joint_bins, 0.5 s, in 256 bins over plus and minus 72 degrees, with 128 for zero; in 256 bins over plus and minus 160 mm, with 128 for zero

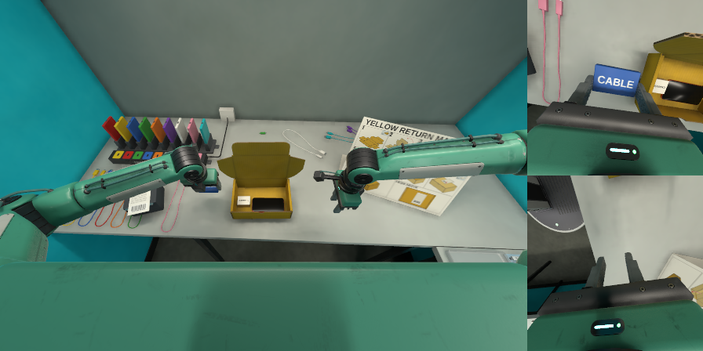R joints 95 54 -123 129 73 -65 -13, 411 -243 153, -1 0 -100, 100 0 -1, 35. L joints 47 49 -70 119 49 -86 67, 496 210 120, 20 0 -98, 2 -100 1, 74. Torso joints 772. Base. Head 0 55. Camera 127 0 732, 57 0 -82, 0 -100 0

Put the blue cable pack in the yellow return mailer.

128 128 128 128 128 128 128 82 132 96 121 115 120 116 142 166 127 128 128 128 128 128
